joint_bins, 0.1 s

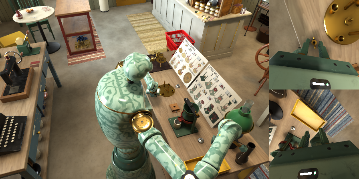R joints 106 79 -88 113 -126 124 31, 386 -388 275, -1 0 -100, -64 -77 0, 34. L joints 64 61 -102 133 73 -115 0, 310 326 17, 20 36 -91, 87 -48 0, 31. Torso joints 347. Base. Camera -99 -722 1174, 16 70 -69, 96 -26 -4

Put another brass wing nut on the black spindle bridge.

128 128 128 128 128 128 128 78 128 128 128 128 127 128 128 0 128 128 128 128
